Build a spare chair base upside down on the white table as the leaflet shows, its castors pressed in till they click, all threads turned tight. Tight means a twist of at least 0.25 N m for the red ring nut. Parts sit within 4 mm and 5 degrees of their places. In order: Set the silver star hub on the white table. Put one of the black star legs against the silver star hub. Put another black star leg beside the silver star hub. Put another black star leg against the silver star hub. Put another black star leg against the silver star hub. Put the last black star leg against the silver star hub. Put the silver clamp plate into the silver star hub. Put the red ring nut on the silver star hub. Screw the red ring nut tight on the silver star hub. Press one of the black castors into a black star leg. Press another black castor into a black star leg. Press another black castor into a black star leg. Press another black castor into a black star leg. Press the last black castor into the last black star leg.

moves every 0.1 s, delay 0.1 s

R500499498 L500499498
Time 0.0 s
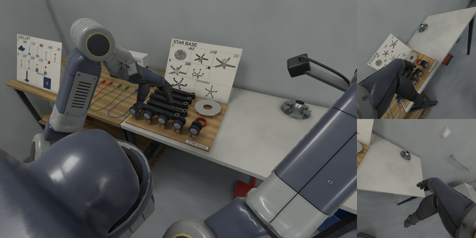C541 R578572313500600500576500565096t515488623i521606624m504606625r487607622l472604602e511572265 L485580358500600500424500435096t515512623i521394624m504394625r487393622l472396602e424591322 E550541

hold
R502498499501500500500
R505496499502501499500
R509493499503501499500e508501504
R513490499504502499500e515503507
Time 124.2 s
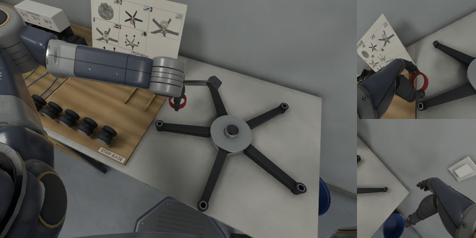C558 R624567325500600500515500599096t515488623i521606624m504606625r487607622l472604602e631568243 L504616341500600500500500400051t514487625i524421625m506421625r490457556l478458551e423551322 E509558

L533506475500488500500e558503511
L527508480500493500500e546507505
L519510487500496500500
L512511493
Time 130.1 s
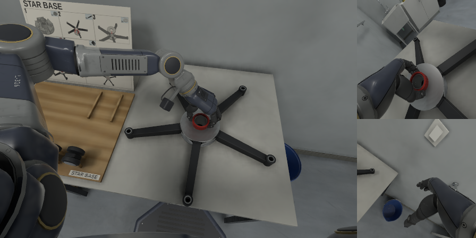C558 R624567326500600500515500599096t515488623i521606624m504606625r487607622l472604602e631567244 L521630330500600500406499535051t516487625i524421625m506421625r490457556l478458551e426560324 E509558

L498503499499554500500e547515510
L498504500499554500500e556505509
L499504500500554500500e557499505
L499503500500555500500e556498500
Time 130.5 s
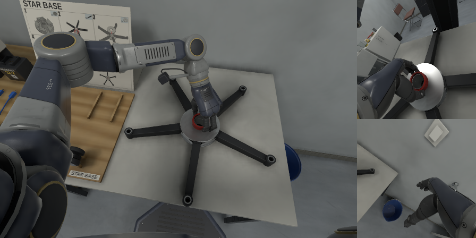C558 R624567326500600500515500599096t515488623i521606624m504606625r487607622l472604602e631568244 L521631330500600500468500595051t515487624i524421625m506421625r490457556l478458551e450565329 E509558

L498503500500555500500
L499503500500554501500e548496493
L499503500500546501500
L499503500500535500500e525493494
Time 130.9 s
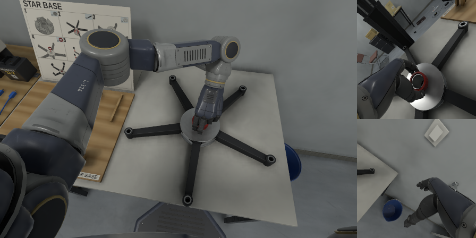C558 R624566326500600500515500599096t515488623i521606624m504606625r487607622l472604602e631567244 L521630330500600500539500592051t515487624i524421625m506421625r490457556l478458551e466564328 E509558

L499503500500521500500
L499503500500509500500
hold
hold
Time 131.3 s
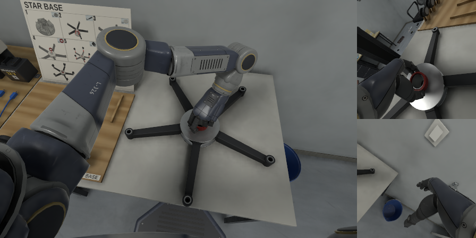C558 R624568326500600500515500599096t515488623i521606624m504606625r487607622l472604602e631568244 L521631330500600500568500574051t515487624i524421625m506421625r490457556l478458551e472563327 E509558

hold
Le502509500
Le500514500
Lt503465491i497519496m500518495e499515499
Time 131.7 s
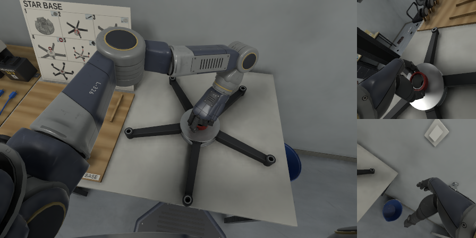C558 R624566326500600500515500599096t515488623i521606624m504606625r487607622l472604602e631567244 L521630331500600500568500573051t514487624i524421625m506421625r490457556l478458551e472562327 E509558

L499502499t501486498i499507499m500507499
L499501499t500501500i500499500m500499500
L500500500t500502500i501498500m500498500e504497500
L500499500t500502500i500497500m500497500
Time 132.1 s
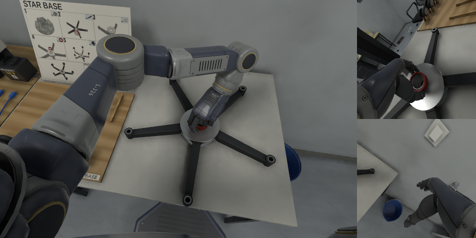C558 R624567326500600500515500599096t515488623i521606624m504606625r487607622l472604602e631567244 L521630330500600500568500573055t514489624i524420625m506419625r490457556l478458551e472566327 E509558

L499498499t500503500i500496500m500496500
L499499499500499500500t500507500i500492500m500492500r500502503l500501501
L499499499500492500500t501504500i500494500m500494500r500502506l501502505
L499499499500483500500i500499500m500499500r500501504l500501504
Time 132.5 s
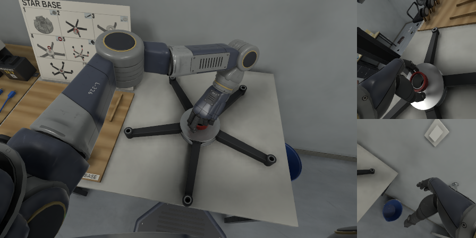C558 R624566326500600500515500599096t515488623i521606624m504606625r487607622l472604602e631567244 L521629330500600500566500575066t514494624i524413626m506413625r490458557l478459551e472564326 E509558

L498500499500469500500t501499500r500501503l501501506e481507503
L498500499500456500500t500498500r500500502
L498500499500450500500l501501504e461507505
L499500499500449500500r500500502l500500502
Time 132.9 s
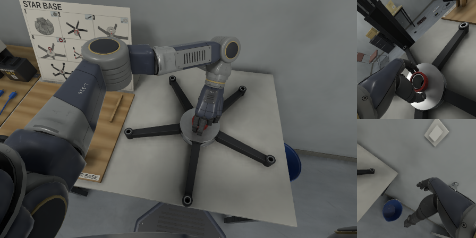C558 R624567326500600500515500599096t515488623i521606624m504606625r487607622l472604602e631567243 L521631330500600500519500598065t515494624i524414625m506413625r490459562l479461558e463568328 E509558

L499499500501449499500r500500502
L499499499500449499500l500500501
L499499499500449499500r500500502
L499499499500450499500e451504488
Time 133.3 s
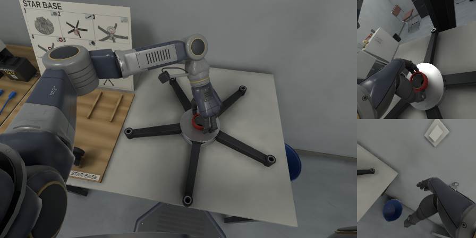C558 R624566325500600500515500599096t515488623i521606624m504606625r487607622l472604602e631567243 L521630330499600500444500583064t515493624i524414625m506413625r490459564l479461559e442573327 E509558

L499499499500451500500
L499499499500452500500e465486490
L499499498501459499500e477471495
L499500498501468499500e490455500
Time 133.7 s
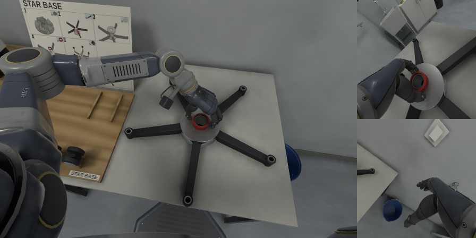C558 R624566325500600500515500599096t515488623i521606624m504606625r487607622l472604602e631567243 L521630330499600500403500523064t515493624i524414625m506413625r491459565l479461560e423571322 E509558

L499500499500472500500e502449502
L499500500500473500500e511452502
L499500499500475500500e516458501
L499499498500476499500
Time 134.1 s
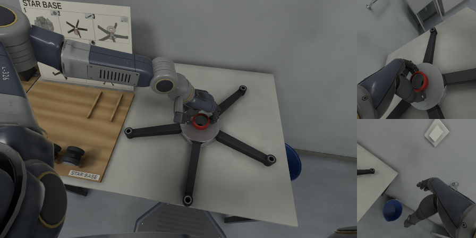C558 R624566326500600500515500599096t515488623i521606624m504606625r487607622l472604602e631567243 L521630330499600500402499480064t515493624i524414625m506413625r491459565l479461560e423550323 E509558

L499499497500477499500
L499499499500477500500
L499500500500470500500e505522506
L500500500500460500500
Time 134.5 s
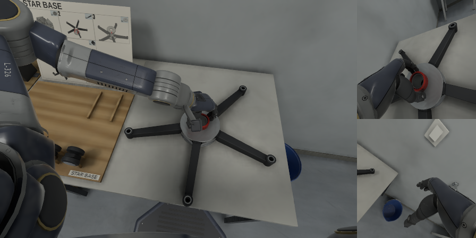C558 R624566326500600500515500599096t515488623i521606624m504606625r487607622l472604602e631567244 L521630330499600500415499447064t515493624i524414625m506413625r491459565l479461560e426547323 E509558

L501499500500454500500e531528511
L500499500500451500500e542522511
L499499499501449500500
L499500499501448501500e553518506
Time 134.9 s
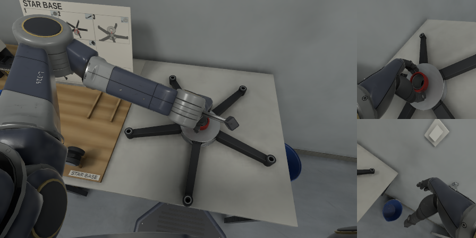C558 R624567326500600500515500599096t515488623i521606624m504606625r487607622l472604602e631567243 L521630330501600499470500405064t515493624i524414625m506413625r491459565l479461560e437558328 E509558

L499501498500458501500
L499500498500479501500
hold
hold
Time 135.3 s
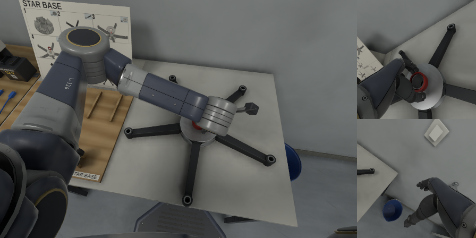C558 R624566326500600500515500599096t515488623i521606624m504606625r487607622l472604602e631567244 L521630330500600500518500402064t515493624i524414625m506413625r491459565l479461560e453564329 E509558

hold
hold
Lt500496500i499503500m500503500
Lt500488500i499512500m500512500
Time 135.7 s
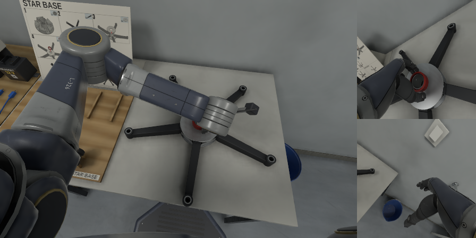C558 R624566326500600500515500599096t515488623i521606624m504606625r487607622l472604602e631567244 L521630330500600500518500402064t515493624i524414625m506413625r491459565l479461560e454564329 E509558

Lt500488500m500512500
Lt500494500i500508500m500512500
Lt501486498i499505499m500505498l500500499
Lt502469494i499512498m500512496r499500497l500500497
Lt504456487i498519496m499518493l501500497
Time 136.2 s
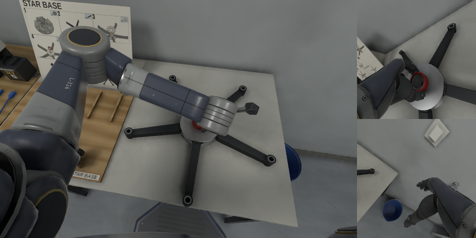C558 R624566326500600500515500599096t515488623i521606624m504606625r487607622l472604602e631567243 L521630330500600500518500402053t515489625i524420626m506420626r491459565l479461560e454564329 E509558

Li498520496
L499500500500501500500t504456486i498523495m499523493r500500497l501499497
L499501500500507500500t504457486
L498503500500516500500r500500497
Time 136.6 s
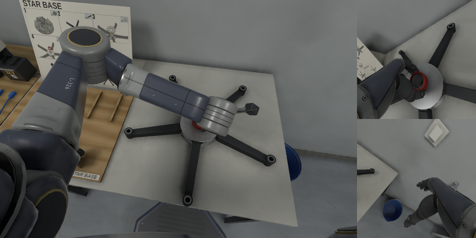C558 R624566326500600500515500599096t515488623i521606624m504606625r487607622l472604602e631567244 L521630330500600500517500401051t515486624i524420625m505420625r490460562l479461556e454564329 E509558

L499504500500531500500r500499497l500500498e470487500
L499504500500546500500e456482497
L498504500500553500500m501521494r500499497l500500498e448481492
L498504499500553500500e453479489
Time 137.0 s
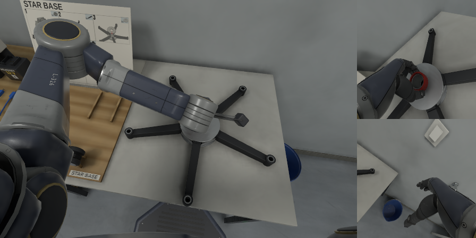C558 R624567326500600500515500599096t515488623i521606624m504606625r487607622l472604602e631568244 L521631331500600500472500404051t515486624i524421625m505421625r490459559l479460553e441559329 E509558

L498504499500547500500e467478489
L498504499499540500500r500499499l500499499e483473492
L498504498499536500500e500465494
L498504498500529499500e510464495
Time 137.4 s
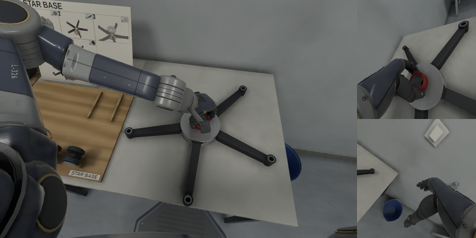C558 R624567326500600500515500599096t515488623i521606624m504606625r487607622l472604602e631568244 L521631330499600500416499446051t515486624i525421625m506420625r490458557l478460552e428547324 E509558

L498503499500522499500e505485497
L499503500500519500500
L499504500500519500500
L499503500500520499500
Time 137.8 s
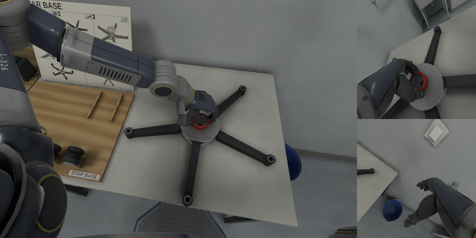C558 R624566326500600500515500599096t515488623i521606624m504606625r487607622l472604602e631567244 L521630330499600500402499480051t515487624i525421625m506421625r490458556l478459551e428539323 E509558

L499503500499522500500
L499504500500529500500
L499503499500536499500e504540503
L498503499499542500500
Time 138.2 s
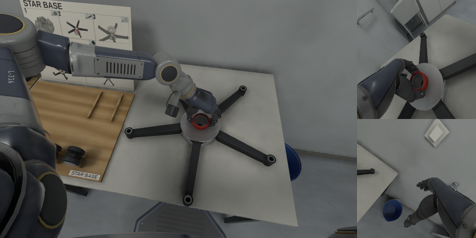C558 R624566326500600500515500599096t515488623i521606624m504606625r487607622l472604602e631567244 L521630331499600500401499515051t516487624i525421625m507421625r490458556l478459551e424556324 E509558

L499504499500548500500e532525509
L499504499500553500500e543515510
L499504499500554500500e553507510
L499504499499554500500e558502507
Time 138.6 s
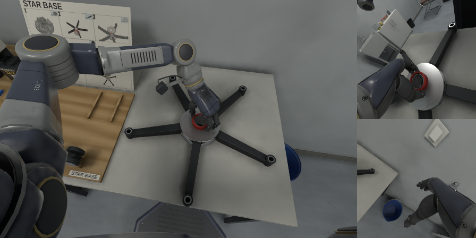C558 R624566326500600500515500599096t515488623i521606624m504606625r487607622l472604602e631567244 L521631330500600501435499576051t516486624i525421625m507420625r490458556l478459551e436566327 E509558

L498504499499555500500e559499503
L498504499500555500500e554498498
L499503499500554501500e550496494
L499503499500549501500
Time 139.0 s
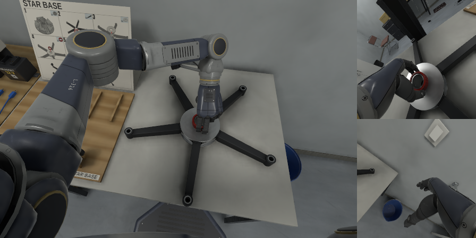C558 R624567326500600500515500599096t515488623i521606624m504606625r487607622l472604602e631567244 L521631330501600500511500599051t516486624i525421625m506420625r490458556l478459551e459565329 E509558

L499503499500540501500e530495493
L498503500500528500500
L499503500500514500500
hold
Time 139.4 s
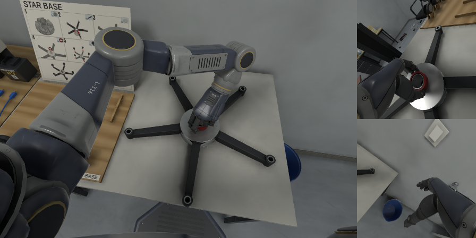C558 R624567326500600500515500599096t515488623i521606624m504606625r487607622l472604602e631568244 L521631330500600500565500576051t516486624i525421625m506420625r490458556l478459551e472563327 E509558

hold
L499502499t502464491i497518497m500517496r500499499
L499501499t501486498i499507499m500507499
L499500500t500501500i500499500m500499500r500501500
L499499499t500502500i500498500m500498500r500501500
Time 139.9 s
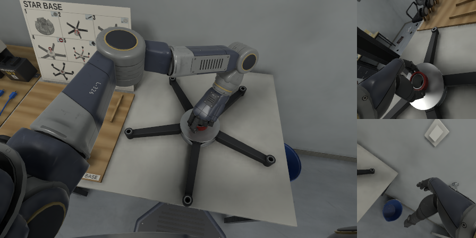C558 R624567326500600500515500599096t515488623i521606624m504606625r487607622l472604602e631568244 L521631330500600500568500573052t516487624i525420625m506420625r490457556l478459551e472563327 E509558

Lt500503500i500497500m500498500
L498499499500498500500t500503500i500497500m500497500
L498499499500491500500t500508500i500493500m500492500r500500503l501502502
L499500499500482500500t500505500i499496500m500494500r500501504l501502505
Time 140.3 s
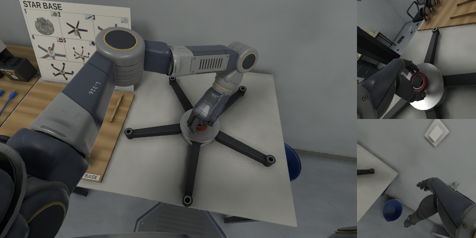C558 R624567326500600500515500599096t515488623i521606624m504606625r487607622l472604602e631568243 L521631330500600500566500575059t516490624i525416625m506416625r490458556l478459551e472563327 E509558

L499500500500467500500t500502500i499499500m500498500r500501508l500500504e481505504
L499500500500455500500m500502500l500500503
L498499499500450500500t500498500l500500502e458507505
L498499499500449499500r500500502e452505503
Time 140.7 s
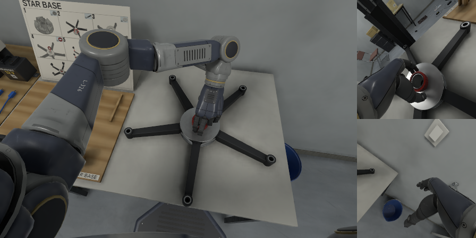C558 R624566326500600500515500599096t515488623i521606624m504606625r487607622l472604602e631567243 L521630330499600500517500599066t516494624i524414625m506413625r490459564l478460556e463565328 E509558

L499499499500449499500r500500502l500500502
L499499499500449499500e448503496
L499500499500449499500l500500502
L499500499500449499500e455493491
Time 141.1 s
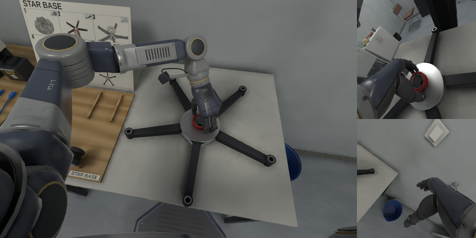C558 R624566325500600500515500599096t515488623i521606624m504606625r487607622l472604602e631567243 L521630330499600500442499582065t516493624i524414625m506413625r490459566l478461558e441567328 E509558

L499499499500450499500
L499499499500452499500e470475491
L499499498500461499500e484465494
L499500498501470500500e498458497
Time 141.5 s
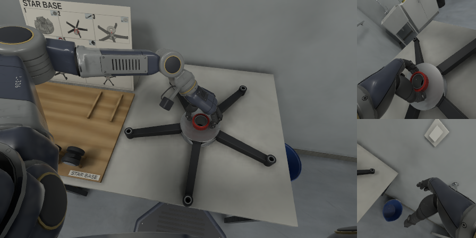C558 R624566326500600500515500599096t515488623i521606624m504606625r487607622l472604602e631567243 L521630330500600499402500521064t516493624i524414625m506413625r490459566l478461559e425560324 E509558

L499500499501474500500
L499500499500476500500e521451498
L499500499500479500500e527454497
L499499499500482499500e521469496
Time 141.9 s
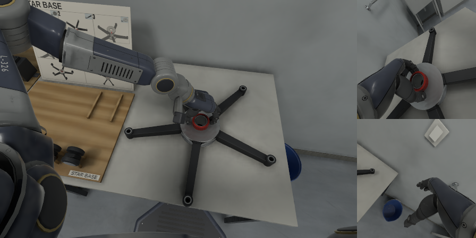C558 R624566326500600500515500599096t515488623i521606624m504606625r487607622l472604602e631567243 L521631330499600500402499483064t516493624i524414625m506413625r490459566l478461559e428540322 E509558

L499499498499483499500e507493499
L499500498499483500500e493515504
L499500499500483500500e486529506
L499499500501484500500
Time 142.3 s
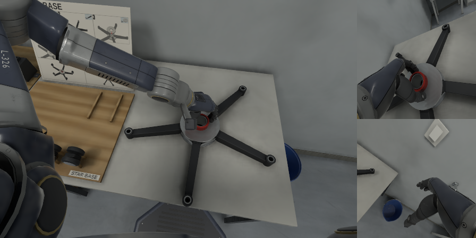C558 R624567326500600500515500599096t515488623i521606624m504606625r487607622l472604602e631567244 L521631330500600499409499458064t516493624i524414625m506413625r490459566l478461559e432535322 E509558

L499499500501477500500
L500500499500463500500
L500499500500453500500e528530511
L500499500501450500500
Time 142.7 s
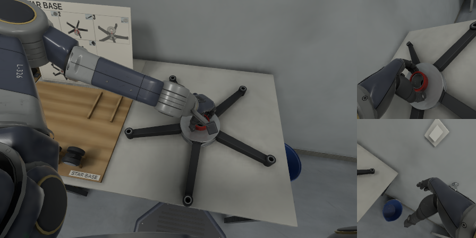C558 R624567326500600500515500599096t515488623i521606624m504606625r487607622l472604602e631567243 L521631330500600499437499422064t516493624i524414625m506413625r490459566l478461559e430549325 E509558

L500500499501449500500e551520509
L499500499500449501500e555512505
L499500498500459501500e543505502
L499500498500479501500
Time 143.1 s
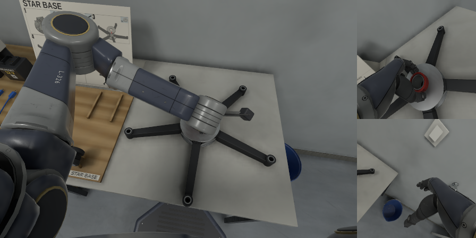C558 R624567326500600500515500599096t515488623i521606624m504606625r487607622l472604602e631568243 L521630330501600500507500400064t516493624i524414625m506413625r490459566l478461559e450557329 E509558

hold
L498500499
hold
hold
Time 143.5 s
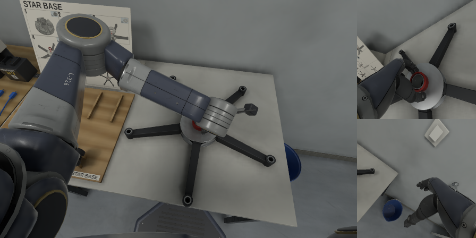C558 R624567326500600500515500599096t515488623i521606624m504606625r487607622l472604602e631568243 L521631330500600500518500402064t516493624i524414625m506413625r490459566l478461559e455558329 E509558

Lt499497500i500504500m500503500
Lt499488500i500512500m500512500
Li500512500m500512500
Lt500494500i500507500m500512500
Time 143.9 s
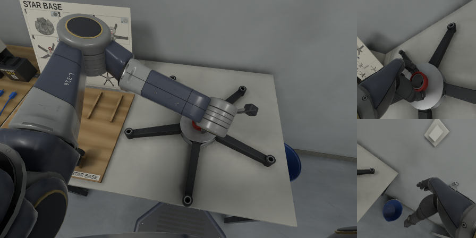C558 R624567326500600500515500599096t515488623i521606624m504606625r487607622l472604602e631568243 L521631330500600500518500402054t515489625i524419625m506419626r490459566l478461559e455558329 E509558

Lt501487498i499506499m500504498r500500499l501500499
Lt502470494i498513498m499511496r500500497l501500497
Lt504456487i498520496m499518493
Li498521496r500500497
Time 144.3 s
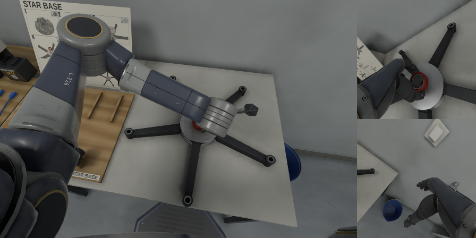C558 R624567326500600500515500599096t515488623i521606624m504606625r487607622l472604602e631568243 L521631330500600500518500402052t515487624i524420625m506420625r490459564l479461557e456558329 E509558

L499499499500501500500t505456486i498524495m500522493r500500497l500500498
L499501500500507500500l500500498
L499503500500516500500r500500497l501499498
L499503500500531500500r500500497l501499498e473490499
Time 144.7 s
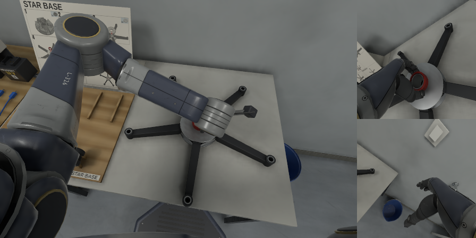C558 R624567326500600500515500599096t515488623i521606624m504606625r487607622l472604602e631568243 L521631330500600500510500400051t515486624i524420625m506420625r491460561l479461555e454558329 E509558

L499503500500546500500e458484496
L499503500500553500500r499499497l500500498e452482492
L499503499500553500500e455478490
L499503499499547499500
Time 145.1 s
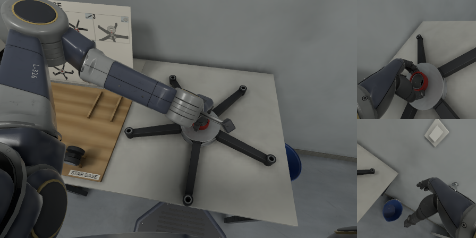C558 R624566326500600500515500599096t515488623i521606624m504606625r487607622l472604602e631567244 L521631331499600500445500417051t515487624i524421625m506421625r490459558l479460553e439550328 E509558

L499504498499539500500m499521494r500499498l500499499e486473491
L498504498500535500500e505465492
L498503498500528499500e514466493
L498503499500520499500e510482496
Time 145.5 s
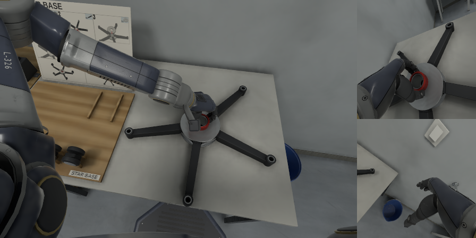C558 R624567326500600500515500599096t515488623i521606624m504606625r487607622l472604602e631568244 L521631330499600500408499461051t515486624i524420625m506421625r490458556l478459551e432537323 E509558

L499503500500516500500e497506501
L499503500500515500500
L499503499499516500500
L499503499499516500500
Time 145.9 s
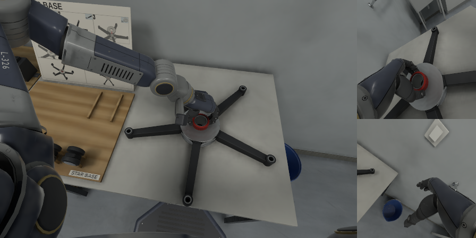C558 R624566326500600500515500599096t515488623i521606624m504606625r487607622l472604602e631567244 L521631331500600500401500485051t515487624i524421625m506421625r490458556l478459551e431536323 E509558

L499503499500516500500
L499503499500523500500e492539502
L499503499500533500500
L499503499499540500500e511540505
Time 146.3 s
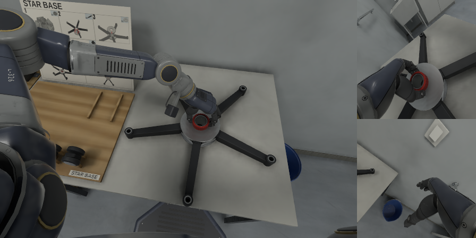C558 R624566326500600500515500599096t515488623i521606624m504606625r487607622l472604602e631567244 L521631331499600501403499523051t516487624i524421625m506421625r490458556l478459551e425557324 E509558

L499503499499546500500e526529508
L499504499500551500500e539519510
L498503499500554500500e549511510
L498503499499555500500
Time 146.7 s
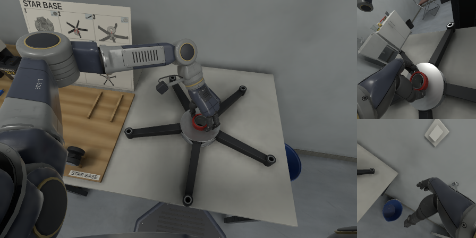C558 R624567326500600500515500599096t515488623i521606624m504606625r487607622l472604602e631567244 L521631330500600501436499577051t516487624i524420625m506421625r490458556l478459551e434565327 E509558

L498504499499554500500e557501504
L498503499500554500500e556496500
L498503499500554500500t502457486i497524495r500499500l500499500
L498503499500553501500e547494493
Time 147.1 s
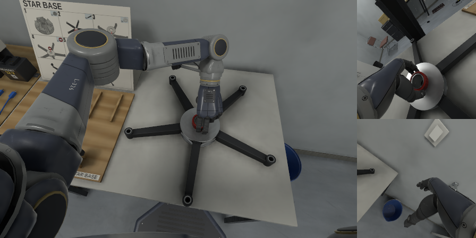C558 R624567326500600500515500599096t515488623i521606624m504606625r487607622l472604602e631567244 L521631330501600500513500599051t516486624i524420625m506421625r490458556l478459551e457565329 E509558

L498503499500544501500
L499503499500533501500
L499503499500519500500
hold
